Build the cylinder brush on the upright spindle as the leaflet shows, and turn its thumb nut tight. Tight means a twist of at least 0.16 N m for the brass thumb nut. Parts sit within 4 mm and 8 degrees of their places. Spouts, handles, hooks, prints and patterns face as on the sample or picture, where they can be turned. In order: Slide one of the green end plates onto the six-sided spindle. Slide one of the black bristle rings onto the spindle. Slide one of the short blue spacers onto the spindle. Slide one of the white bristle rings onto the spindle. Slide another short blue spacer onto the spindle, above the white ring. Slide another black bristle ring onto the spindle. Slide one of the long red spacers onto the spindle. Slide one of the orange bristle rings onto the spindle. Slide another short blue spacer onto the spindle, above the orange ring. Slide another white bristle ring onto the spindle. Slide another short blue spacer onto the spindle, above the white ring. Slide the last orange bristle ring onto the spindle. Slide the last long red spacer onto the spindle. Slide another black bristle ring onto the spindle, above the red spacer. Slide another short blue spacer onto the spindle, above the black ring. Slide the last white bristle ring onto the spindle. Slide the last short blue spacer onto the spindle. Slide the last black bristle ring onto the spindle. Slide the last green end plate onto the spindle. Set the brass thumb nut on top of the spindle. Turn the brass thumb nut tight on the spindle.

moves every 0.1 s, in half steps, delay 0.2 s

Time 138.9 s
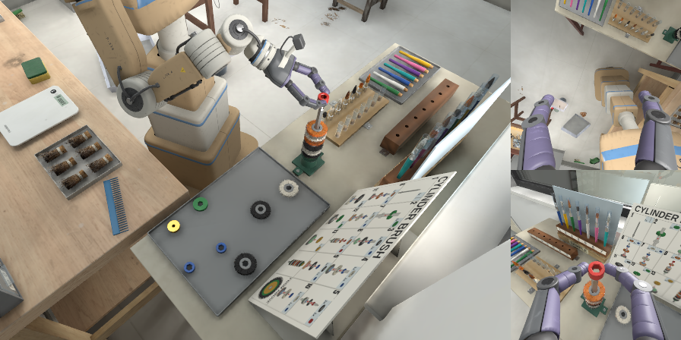C557 R535635391583550477474500404020t500482646i500519646e430636394 L545581510500600500463500407126t500575646i500426647e497520542

R498524502
R498526502
R498532502
R498542502
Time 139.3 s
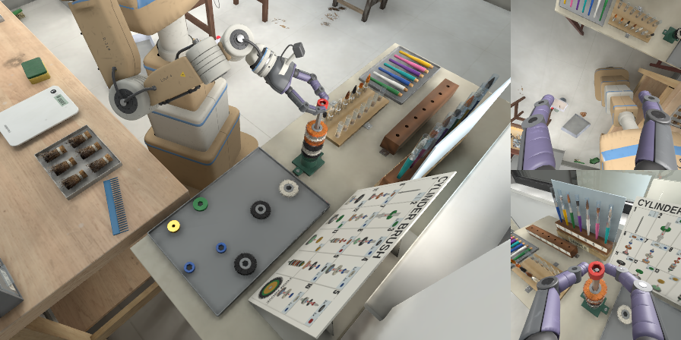C557 R536640391583550477473500404020t500482646i500519646e426636391 L545581510500600500463500407126t500575646i500426647e497520542

R498554502
R498560502
R498548502e488502497
R498530502t500506498i500491498
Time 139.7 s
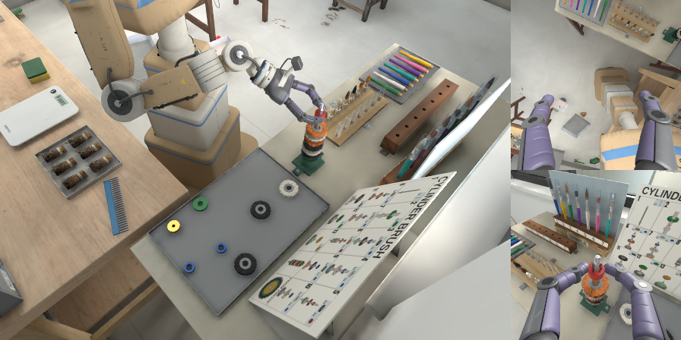C557 R536651391583550477474500404020t500482646i500519646e422637391 L545581510500600500463500407126t500575646i500426647e497520542

R498512502t500502499i500497499
Rt500499500i500501500
Rt500497500i500503500
Rt500496500i500504500
